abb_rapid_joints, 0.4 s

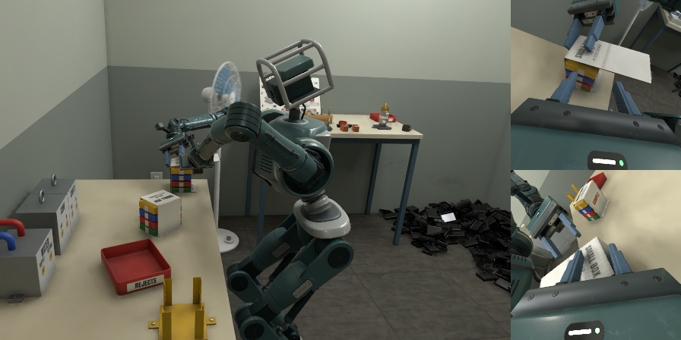R joints 80 70 -82 107 -31 54 -42, 432 -157 111, 4 93 -38, 85 -23 -48, 47. L joints 131 26 -132 123 -124 -9 56, 371 -65 121, 9 -86 -50, -99 -12 4, 66. Torso joints 258. Base. Camera 465 1372 641, -21 -92 -34, -98 20 6
T_ROB_R: MoveAbsJ [79.8,70.2,-82.1,107.3,-31.2,53.9,-42.2], vmax, fine, tool0;
T_ROB_R: g_MoveTo 46.8;
T_ROB_L: MoveAbsJ [130.9,26.2,-132.5,123.3,-124.4,-8.8,56.1], vmax, fine, tool0;
T_ROB_L: g_MoveTo 66.3;
Set_torso [258.3];
Set_base [0.0,0.0,0.0];

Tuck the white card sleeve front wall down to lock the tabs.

T_ROB_R: MoveAbsJ [80.0,70.2,-82.1,107.4,-31.3,53.8,-42.0], vmax, fine, tool0;
T_ROB_L: MoveAbsJ [139.9,24.9,-120.6,134.8,-112.6,16.4,68.3], vmax, fine, tool0;
T_ROB_L: g_MoveTo 8.3;
Set_torso [257.4];
